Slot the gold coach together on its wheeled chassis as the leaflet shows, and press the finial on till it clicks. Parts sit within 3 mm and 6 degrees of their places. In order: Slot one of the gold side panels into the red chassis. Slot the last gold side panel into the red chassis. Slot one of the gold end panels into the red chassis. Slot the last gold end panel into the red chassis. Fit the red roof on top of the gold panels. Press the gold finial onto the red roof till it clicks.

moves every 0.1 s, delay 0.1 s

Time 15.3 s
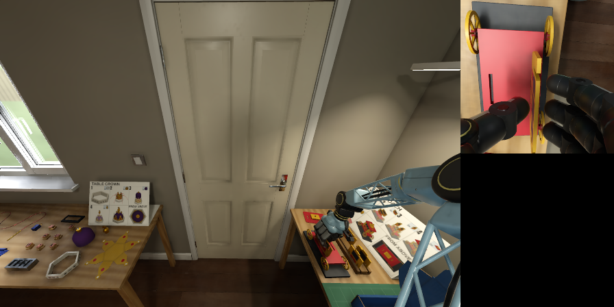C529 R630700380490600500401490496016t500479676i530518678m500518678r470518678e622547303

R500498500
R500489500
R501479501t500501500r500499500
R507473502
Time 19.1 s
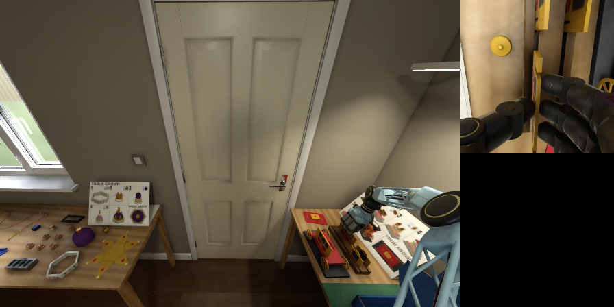C529 R682710401485599501401485500001t500486676i530510679m500510679r470510679e646582313

Rt500514493i500494496m500494496r500492496
Rt500523488i500489494m500489494r500488494
Rt500524487i500488494m500488494r500487494
Ri500488495m500488495
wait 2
R500488500
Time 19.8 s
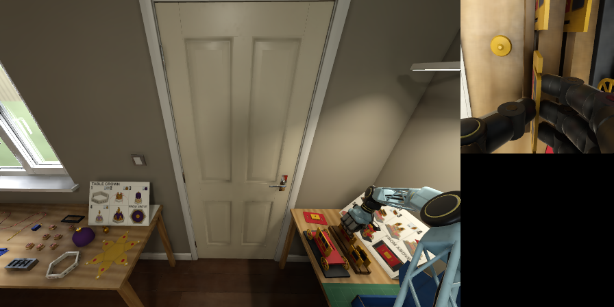C529 R682710401485599501401485500000t500488675i530510677m500509677r470509678e646582313

R500476500
R499466500
R496465498501500500500
R484465493502499499500
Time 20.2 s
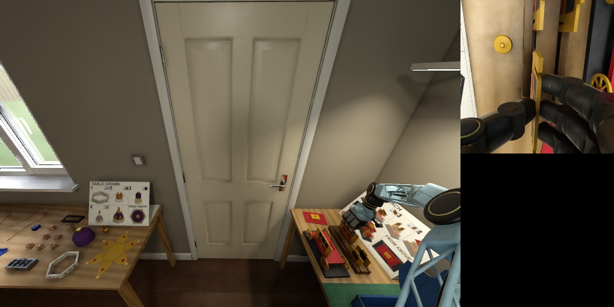C529 R682702401486599501401486500000t500488675i530510677m500509677r470509678e645578311

R471467486502499498500
R459474481502499498500
R454484479502498499500
R452494477502498499500
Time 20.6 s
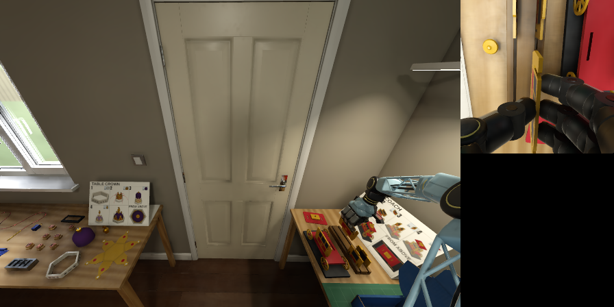C529 R671689396488599504401488499000t500488675i530510677m500509677r470509678e638561303

R452501477503498498500
R456509480
R465515484502499499500
R478518490
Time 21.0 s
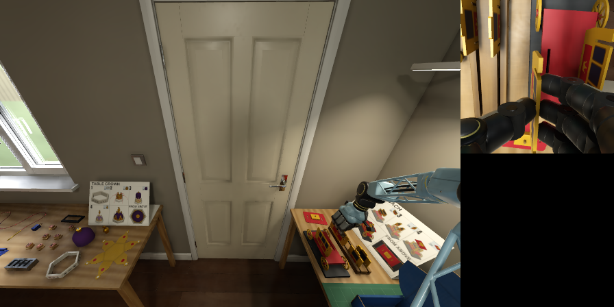C529 R652689387491599507400491496000t500488675i530510677m500509677r470509678e629548297

R489516494
R497510498
hold
hold
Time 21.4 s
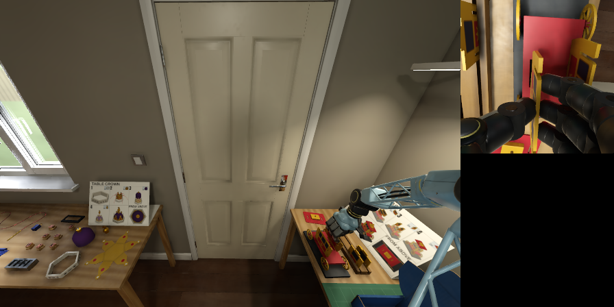C529 R645696384491599508400492495000t500488675i530510677m500509677r470509678e628548297

hold
R500500500
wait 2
R500502500500500501500
R501505500
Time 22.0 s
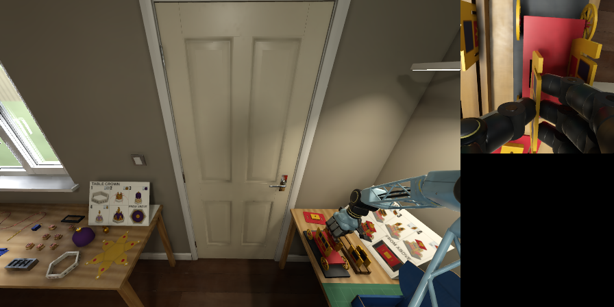C529 R645696384491599508400492495000t500488675i530510677m500509677r470509678e628548298

R501505500500500501500
R500503500
R500501498
R501501496
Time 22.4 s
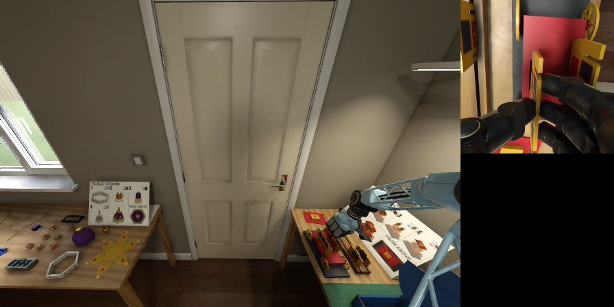C529 R646697384490599508401490495000t500488675i530510677m500509677r470509678e629549298

R502501495
R502501494
R502501494
R502501494
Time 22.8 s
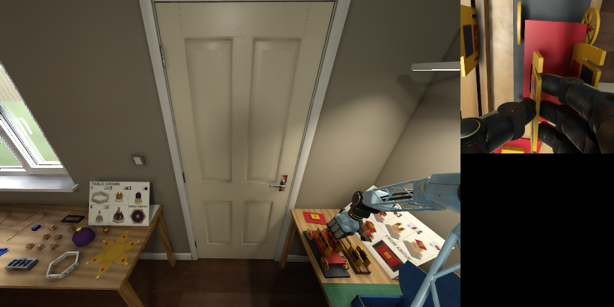C529 R646697382490599509401490495000t500488675i530510677m500509677r470509678e630549296

R502501494
R501500494
R499500496
R498501498
